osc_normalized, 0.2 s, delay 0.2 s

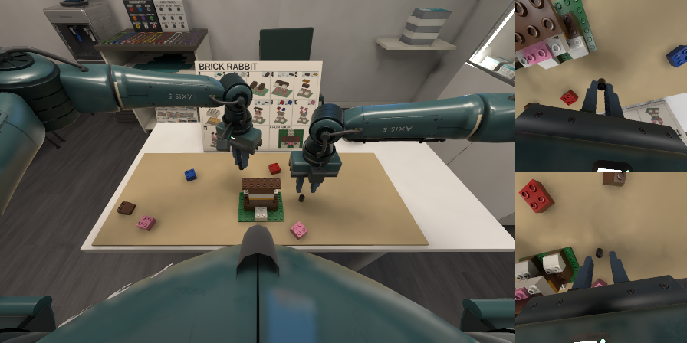R 411 -135 795, 0 0 -100, 1 -100 0, 30. L 485 48 822, 0 0 -100, 51 86 0, 14. Base. Head 0 49. Camera 107 0 1214, 66 0 -75, 0 -100 0

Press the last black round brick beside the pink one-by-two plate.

[0.000, 0.002, -0.005, 0.000, 0.000, 0.000, 0.46, -0.147, -0.059, 0.109, 0.000, 0.005, 0.304, 1.00, 0.000, 0.000, 0.000, 0.000, 0.000]
